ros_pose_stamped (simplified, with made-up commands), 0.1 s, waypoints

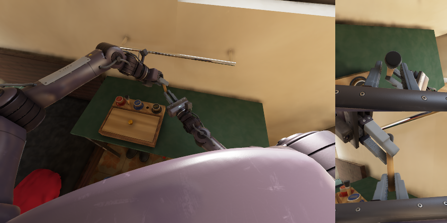R 530 -136 188, 95 30 9, 30 -95 -1, 13. L 565 -122 233, 5 -67 -74, -63 -60 50, 36. Base. Camera 121 -20 724, 49 -14 -86, -27 -96 0
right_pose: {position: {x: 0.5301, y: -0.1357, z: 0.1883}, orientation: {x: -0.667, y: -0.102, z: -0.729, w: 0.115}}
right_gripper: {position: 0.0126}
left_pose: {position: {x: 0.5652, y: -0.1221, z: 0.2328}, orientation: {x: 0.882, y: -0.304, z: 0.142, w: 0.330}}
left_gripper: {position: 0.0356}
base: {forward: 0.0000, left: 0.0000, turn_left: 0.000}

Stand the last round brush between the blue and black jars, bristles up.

right_pose: {position: {x: 0.5301, y: -0.1356, z: 0.1884}, orientation: {x: -0.671, y: -0.098, z: -0.727, w: 0.112}}
right_gripper: {position: 0.0000}
left_pose: {position: {x: 0.5652, y: -0.1215, z: 0.2322}, orientation: {x: 0.881, y: -0.304, z: 0.147, w: 0.332}}
left_gripper: {position: 0.0000}
base: {forward: 0.0000, left: 0.0001, turn_left: 0.000}
